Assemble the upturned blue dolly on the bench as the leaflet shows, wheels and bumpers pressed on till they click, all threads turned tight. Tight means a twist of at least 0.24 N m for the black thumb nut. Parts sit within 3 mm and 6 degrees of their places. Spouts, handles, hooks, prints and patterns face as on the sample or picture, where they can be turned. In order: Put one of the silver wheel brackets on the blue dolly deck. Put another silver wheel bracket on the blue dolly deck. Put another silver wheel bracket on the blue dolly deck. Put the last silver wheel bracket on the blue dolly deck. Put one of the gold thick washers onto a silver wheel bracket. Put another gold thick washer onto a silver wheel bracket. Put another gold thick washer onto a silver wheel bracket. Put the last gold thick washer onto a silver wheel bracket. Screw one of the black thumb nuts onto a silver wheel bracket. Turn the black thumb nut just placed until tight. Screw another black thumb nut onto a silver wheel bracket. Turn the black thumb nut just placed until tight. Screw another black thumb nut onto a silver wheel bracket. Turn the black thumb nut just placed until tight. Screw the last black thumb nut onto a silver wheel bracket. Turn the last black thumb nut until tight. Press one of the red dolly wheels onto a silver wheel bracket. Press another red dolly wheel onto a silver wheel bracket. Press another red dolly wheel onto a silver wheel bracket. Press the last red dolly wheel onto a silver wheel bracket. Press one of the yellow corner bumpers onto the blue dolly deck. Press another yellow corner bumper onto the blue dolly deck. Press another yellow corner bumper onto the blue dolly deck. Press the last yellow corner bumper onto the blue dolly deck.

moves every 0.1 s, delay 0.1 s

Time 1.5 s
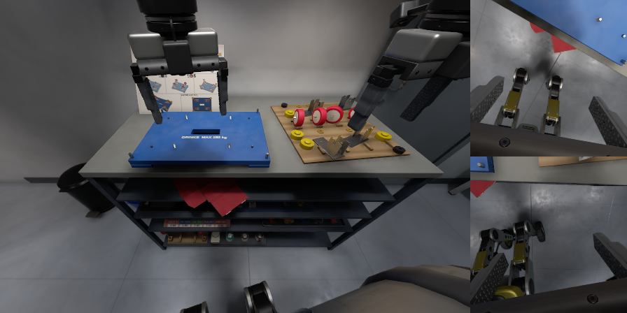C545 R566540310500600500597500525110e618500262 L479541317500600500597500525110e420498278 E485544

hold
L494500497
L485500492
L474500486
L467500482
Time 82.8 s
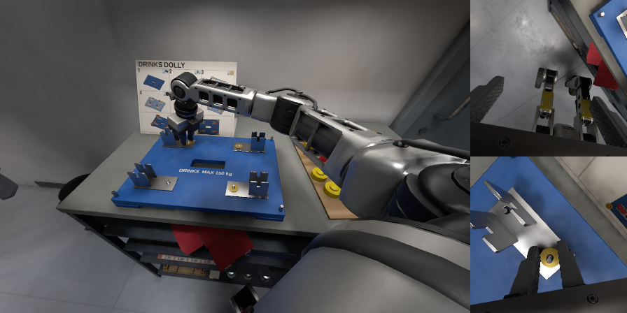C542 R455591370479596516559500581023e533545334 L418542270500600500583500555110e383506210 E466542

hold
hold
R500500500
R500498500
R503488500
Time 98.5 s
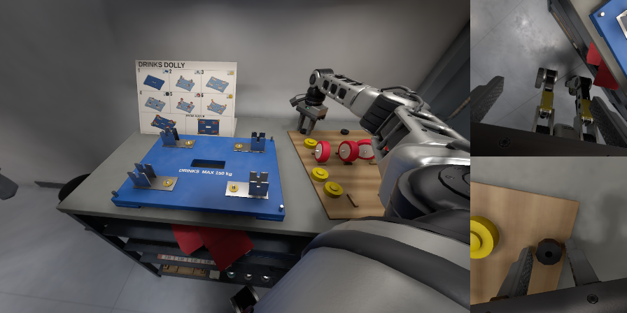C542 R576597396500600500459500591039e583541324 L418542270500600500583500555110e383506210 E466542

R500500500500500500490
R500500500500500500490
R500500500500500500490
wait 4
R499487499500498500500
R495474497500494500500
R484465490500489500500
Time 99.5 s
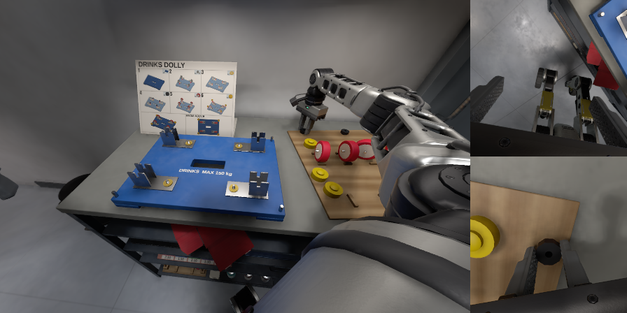C542 R576594396500600500457500590030e583539324 L418542270500600500583500555110e383506210 E466542

R472465483500485500500
R463470477500482500500e512490494
R457476474499482500500
R455482471499482501500
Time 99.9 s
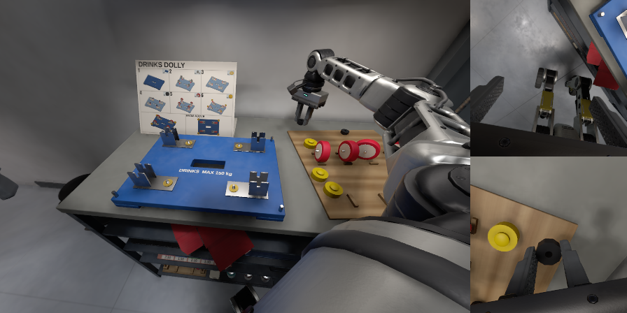C542 R563580389501600501438500578030e588536321 L418542270500600500583500555110e383506210 E466542

R454485471499482501500
R453488471499481500500
R451489471499481500500
R452491470500482501500
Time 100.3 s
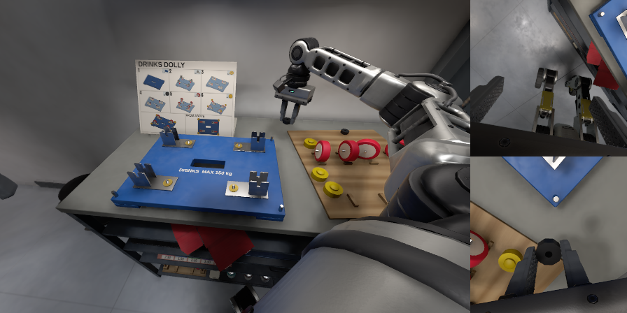C542 R543574376501600500419500559030e587536322 L418542270500600500583500555110e383506210 E466542

R453493470500482501500
R452494471499482500500e481498512
R451494471499482500500
R452495471500482500500
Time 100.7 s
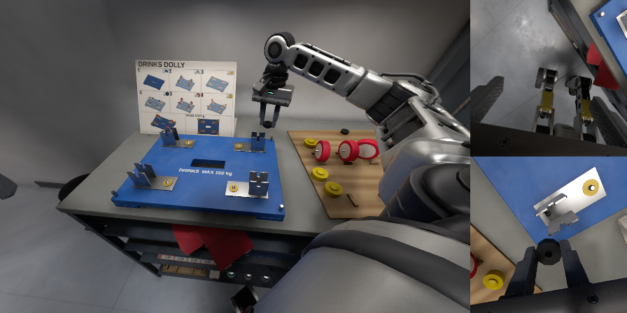C542 R525571365500600500408500538030e582536325 L418542270500600500583500555110e383506210 E466542

R453497470500482501500
R452497470500481501500
R452498471500481500500e468493512
R452498471500482500500e465489511
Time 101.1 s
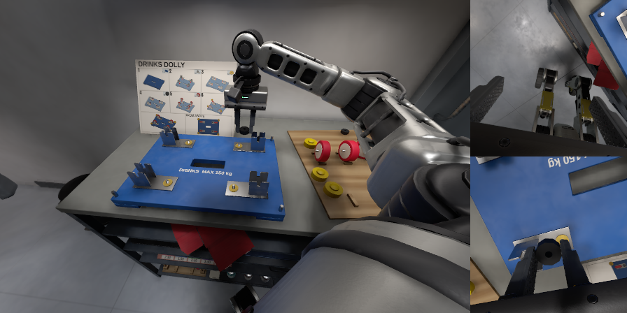C542 R502569351500600501400500508030e566535332 L418542270500600500583500555110e383506210 E466542

R452499470499482500500e463488509 Le500500500
R452501470499482500500e459489507
R453501471500482500500e457494505
R453502471500482501500e456497502 Le500501500
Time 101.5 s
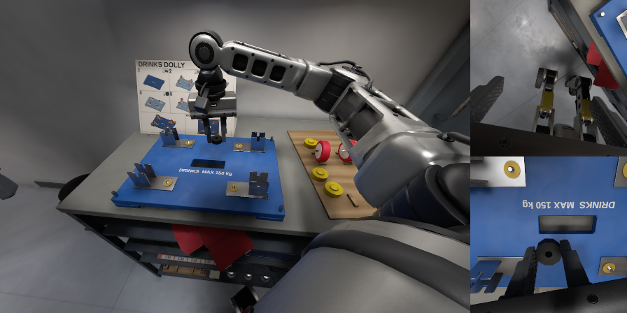C542 R484569340501600500401501485030e554531335 L418542270500600500583500555110e383506210 E466542

R452504471500482501500
R452506471500482500500
R454508472500482500500
R463519476500482501500
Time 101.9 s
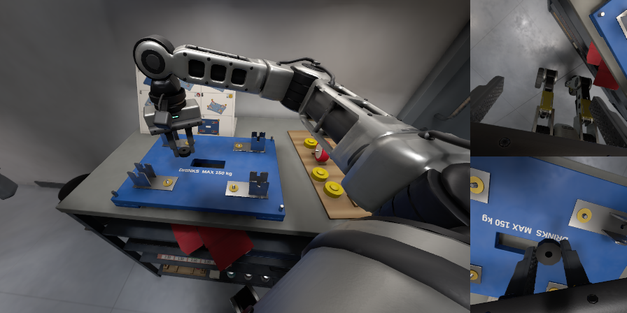C542 R461571326501600500410501456030e529531334 L418542270500600500583500555110e383506210 E466542

R474528483500484501500
R487529492500488501500
R496524498500493501500
R500514500500497500500
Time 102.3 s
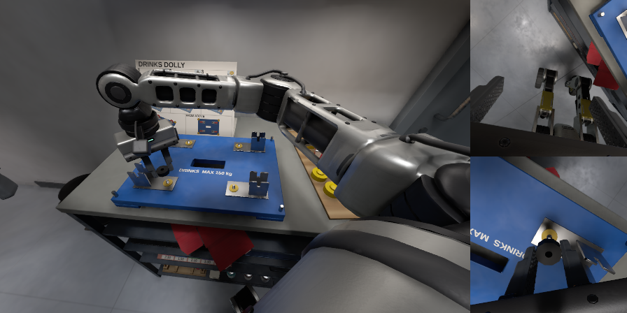C542 R452582320500600500422500438030e522537332 L418542270500600500583500555110e383506210 E466542

hold
hold
hold
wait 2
R500501500
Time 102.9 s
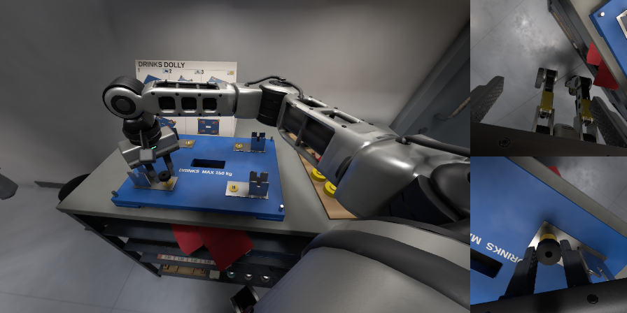C542 R452584320500600500422500437030e522537332 L418542270500600500583500555110e383506210 E466542

R500502500
R501504501
R501505501
R500505500
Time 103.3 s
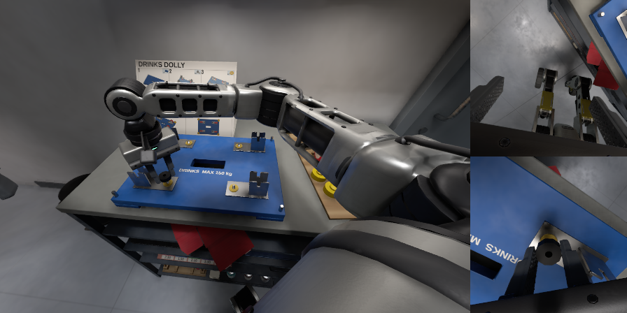C542 R452585321500600500422500437030e522538332 L418542270500600500583500555110e383506210 E466542

R500504500
R500504500e500499500
R500504500e500499500
R500503500e499499500
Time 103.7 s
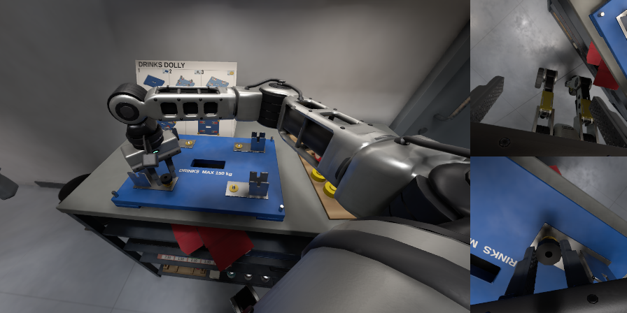C542 R452588321500600500422500437030e523539332 L418542270500600500583500555110e383506210 E466542

hold
hold
hold
hold
R500501500500522500500
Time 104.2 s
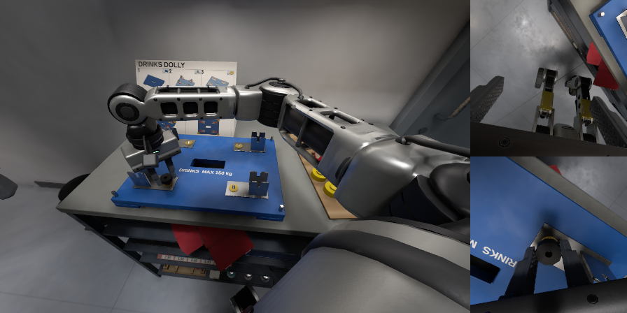C542 R452587321500600500422500437030e523538332 L418542270500600500583500555110e383506210 E466542

R500501500500544500500
R500501500500553500500
R500501500500553500500
R500501500500554500500e500500500
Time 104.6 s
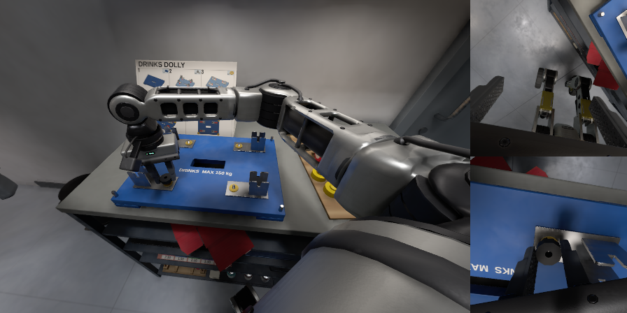C542 R452587321500600500402500482030e523539332 L418542270500600500583500555110e383506210 E466542

R500501500500554500500
R500501500500554500500
R500501501500554500500
R500501501500554500500
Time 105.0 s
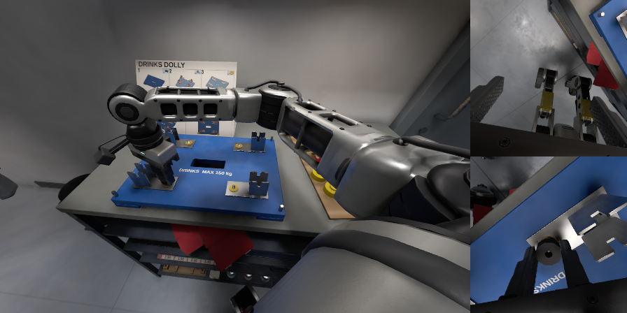C542 R452587321500600500424500565030e522540332 L418542270500600500583500555110e383506210 E466542

R500501501500553500500e500501500
R501501501500553500500
R501501501500554500500
R501501500500554500500
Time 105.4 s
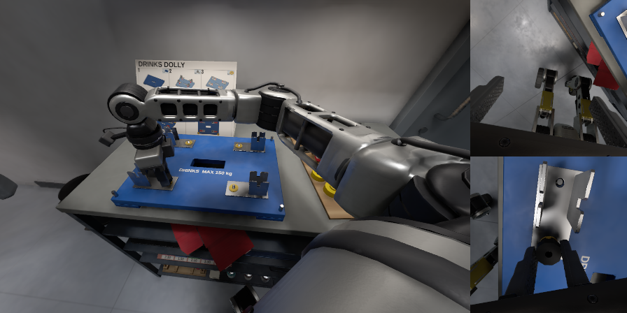C542 R452587321500600500492500600030e522541332 L418542270500600500583500555110e383506210 E466542

R501501500501554500500
R501501500500554500500e500501500
R501501500500554500500
R501501500500553499500
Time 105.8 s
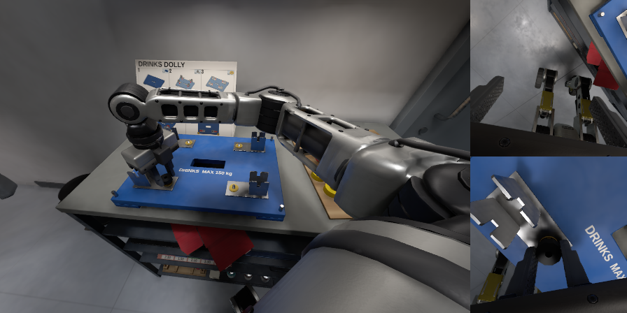C542 R452587321500600500565500576030e523542332 L418542270500600500583500555110e383506210 E466542

R501501500500553499500
R501501500500554500500
R501501499500554500500e501502500
R501501499500554499500
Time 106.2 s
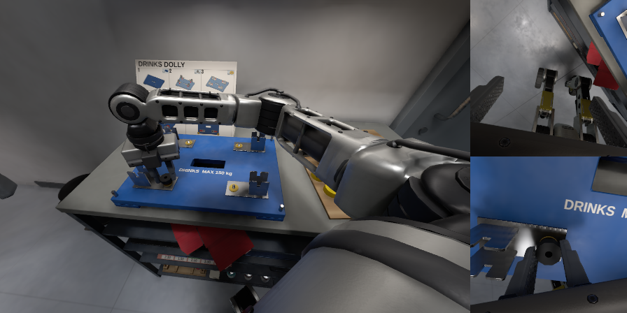C542 R452587321500600500600501507030e522544332 L418542270500600500583500555110e383506210 E466542

R501501499500553499500
R501501499500553500500
R501501499500550500510
R501501499500532499500
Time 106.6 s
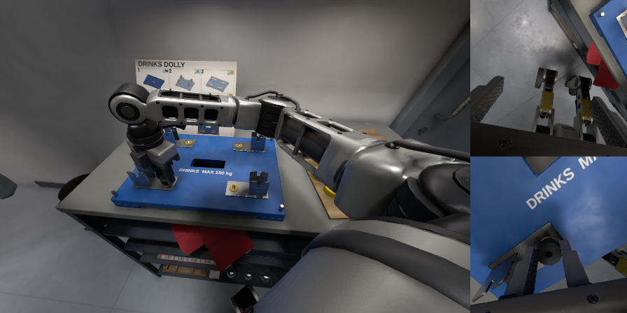C542 R452587321500600500582501442030e522545331 L418542270500600500583500555110e383506210 E466542

R500501499500512500500
R499500500500502500500
R500500500500496500500
R500499500500477500500e500494501
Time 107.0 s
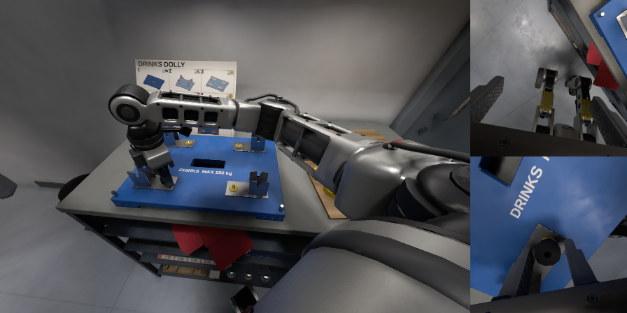C542 R452588321500600500562500422040e522547331 L418542270500600500583500555110e383506210 E466542

R500499500500456500500
R500500501500445500500
R500501500500443500500
R500500500500443500500
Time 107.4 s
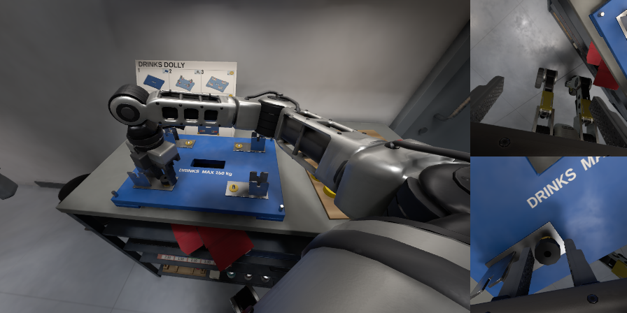C542 R452588321500600500597500474040e522545331 L418542270500600500583500555110e383506210 E466542

R500499500500444500500e500494501
R500500500500444500500
R500500500500443500500
R500500500500443499500
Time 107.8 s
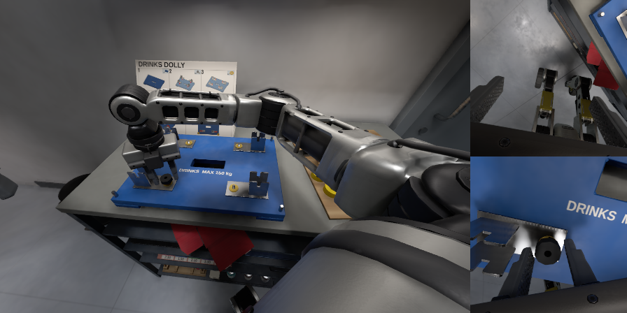C542 R452588321500600500590500544040e523543332 L418542270500600500583500555110e383506210 E466542

R500500501500443499500
R500500500500443500500e500494501
R500500500499443500500
R500500500500444500500
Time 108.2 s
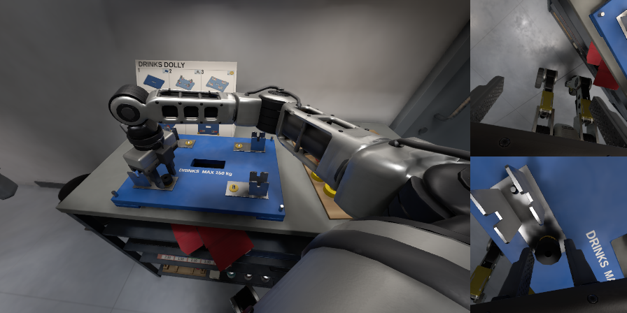C542 R452587321500600500517500599040e523541332 L418542270500600500583500555110e383506210 E466542

R499500500500444500500
R500500500500443500500
R500500500500443500500e499495500
R500500500500443500500
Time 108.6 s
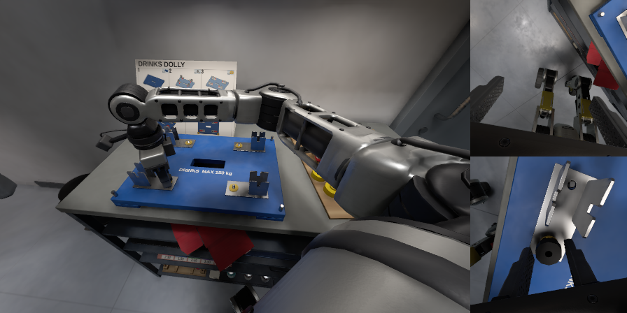C542 R452588321500600500438500579040e523540332 L418542270500600500583500555110e383506210 E466542

R500500500500443500500
R500501500500444500500
R500500500500444500500
R500499500500443500500
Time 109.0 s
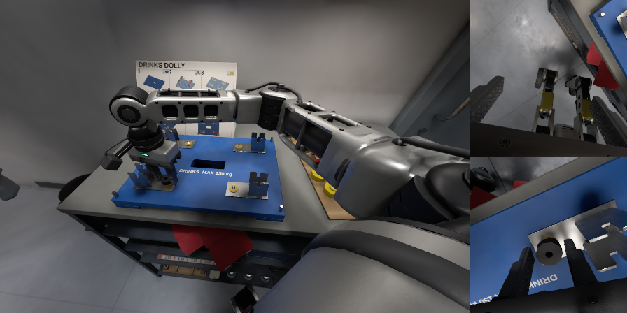C542 R452588321500600500402500518040e523540332 L418543270500600500583500555110e383507210 E466542

R500499500500443500500e501494501
R500500500500443500500
R500500500500443500500
R500500500500443500500
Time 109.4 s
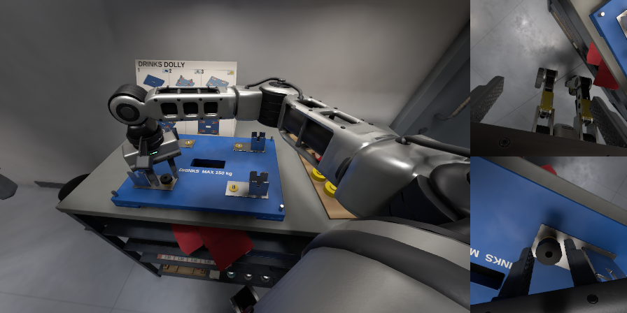C542 R452587321500600500421500439040e523538332 L418542270500600500583500555110e383506210 E466542

R500500500500447500500
R500500500500467500500
R500500500500488500500
hold
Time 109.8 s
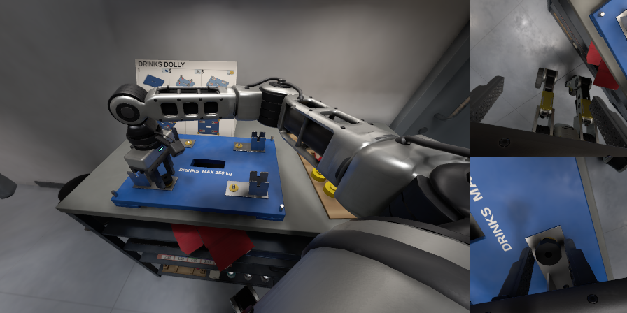C542 R452587321500600500478500402040e523538332 L418542270500600500583500555110e383506210 E466542

R500500500500500500460
hold
hold
hold
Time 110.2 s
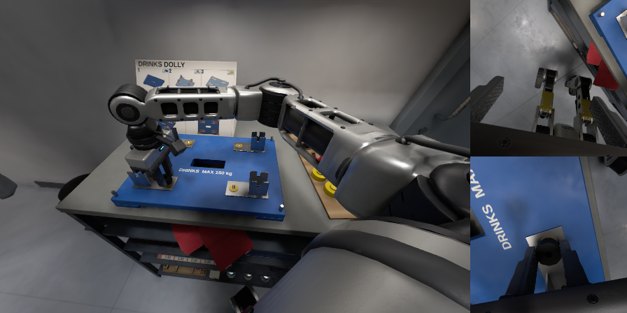C542 R452587321500600500480500402029e523538332 L418542270500600500583500555110e383506210 E466542

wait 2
R500500500500523500500e499497500
R500500500500546500500
R500500500500556500500
R500500500500557500500
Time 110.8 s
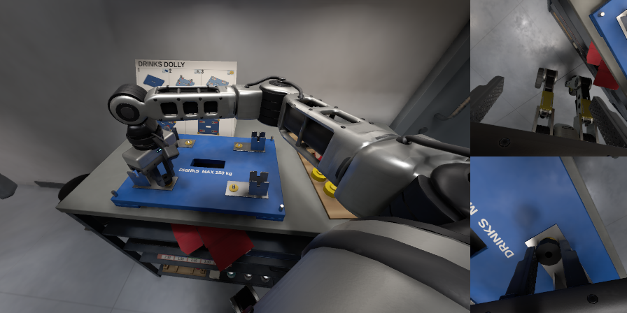C542 R452587321500600500441500419029e523538332 L418542270500600500583500555110e383506210 E466542

R500500500500557500500
R500500500500557500500e500500500
R500500500500557500500
R500500500500557500500
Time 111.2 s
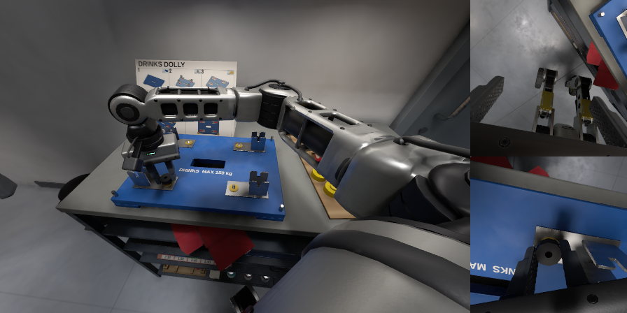C542 R452588321500600500401500489029e523539332 L418542270500600500583500555110e383506210 E466542

R500500501500557500500
R500500501500557500500
R501500501500557500500e499500500
R501500500500556500500
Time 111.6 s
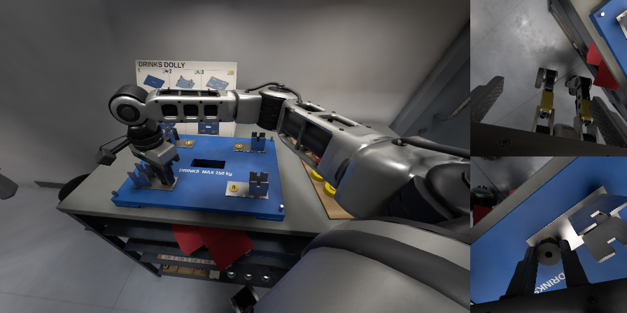C542 R452588321500600500419500558029e523541332 L418542270500600500583500555110e383506210 E466542

R501500500500556500500
R501500500500557500500
R501500500500557499500
R501500500500557499500e500500500
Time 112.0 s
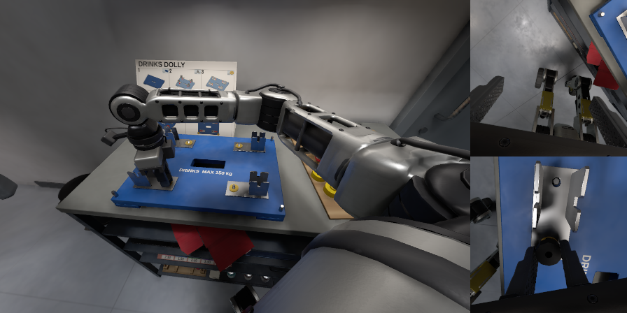C542 R452588321500600500488500599029e523541332 L418542270500600500583500555110e383506210 E466542

R501500500500557500500
R501500500500557500500
R501500500500557499500
R501500500500557499500
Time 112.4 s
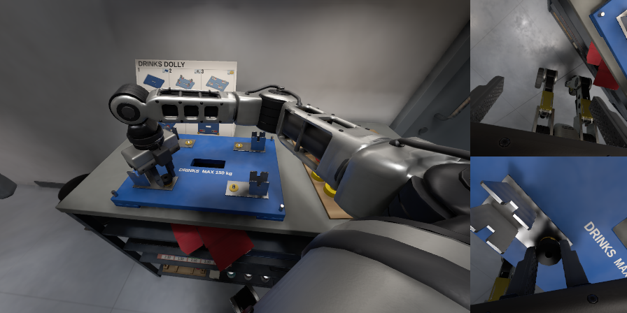C542 R452588321500600500573500568029e522543332 L418542270500600500583500555110e383506210 E466542

R501500499500557500500e501501500
R501500499500556500500
R501500499500556499500
R501500499500557500500
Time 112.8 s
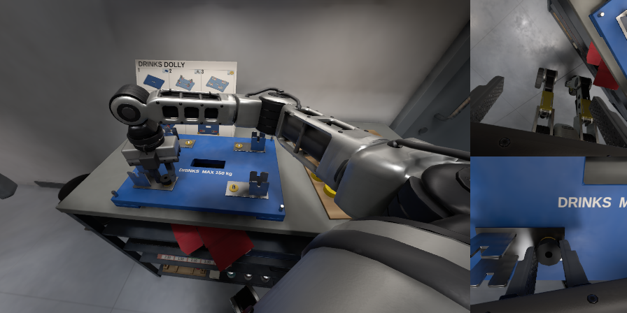C542 R452588321500600500600500503029e523543331 L418542270500600500583500555110e383506210 E466542

R501500499500557500500
R501500499500553500511
R500500499500534500500
hold
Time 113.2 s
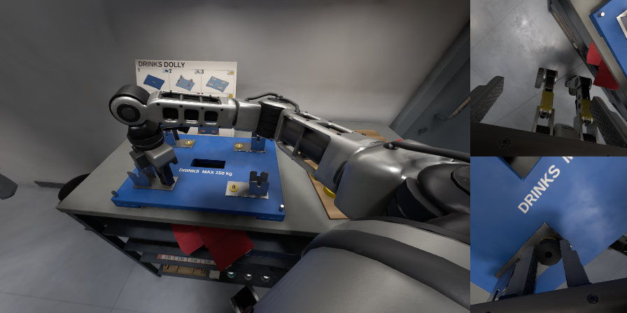C542 R452588321500600500566500425040e522547331 L418542270500600500583500555110e383506210 E466542

hold
R500501500500496500500
R500500500500477500500e500495501
R501500500500456500500
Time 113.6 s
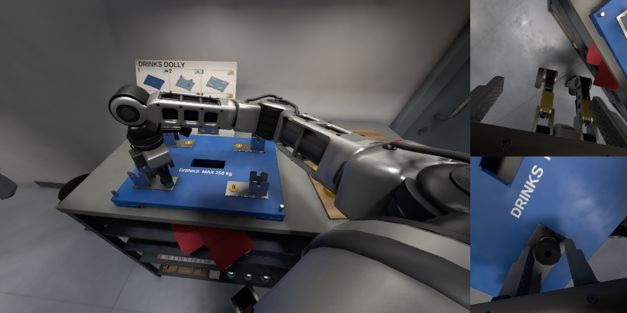C542 R452588320500600500567500425040e522546331 L418542270500600500583500555110e383506210 E466542

R500499501500446500500
R500500500500443500500
R500500500500443500500e500494501
R500500500500443499500
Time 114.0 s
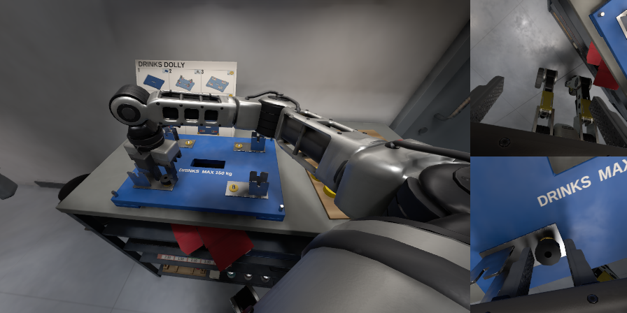C542 R452588321500600500599500484040e522545331 L418542270500600500583500555110e383506210 E466542

R500500500500443500500
R500500500499443500500
R500500500500444500500
R500500500500444500500e500494501
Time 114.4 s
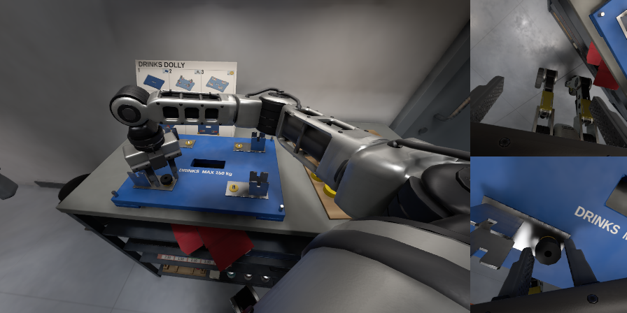C542 R452588321500600500571500570040e523543332 L418542270500600500583500555110e383506210 E466542

R500500500500443500500
R500500501500443500500
R500500500500443500500
R500500500500444500500
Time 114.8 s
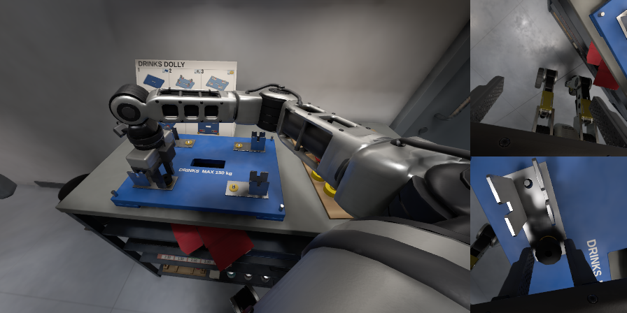C542 R452588321500600500506500600040e523541332 L418542270500600500583500555110e383506210 E466542

R500500500500444500500e499495500
R500500500500443500500
R500500500500443500500
R500501500500443500500
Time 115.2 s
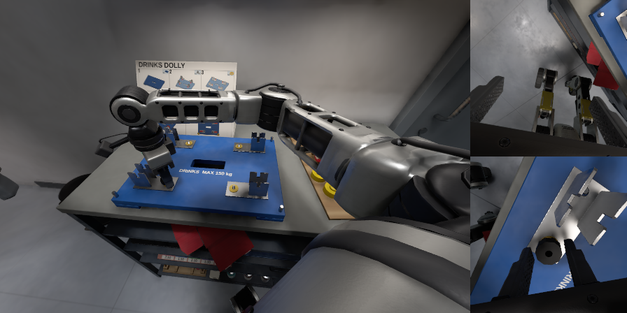C542 R452589321500600500424500564040e523541332 L418543270500600500583500555110e383507210 E466542

R499500500500443500500
R500499500500443500500e501494501
R500499500500443500500
R500500500500444500500
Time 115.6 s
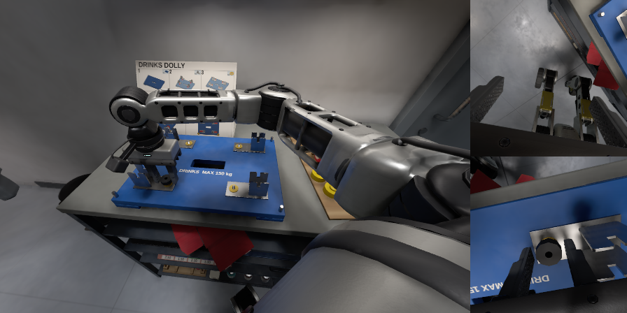C542 R452588321500600500401500487040e523538332 L418542270500600500583500555110e383506210 E466542

R500500500500444500500
R500500500500443500500
R500500500500443500500
R500500500500447500500e502495501
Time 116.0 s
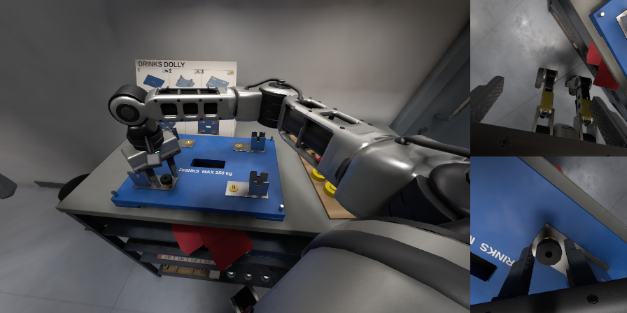C542 R452588321500600500435500424040e523538332 L418542270500600500583500555110e383506210 E466542

R500500500500466500500
hold
hold
R500500500500500500460
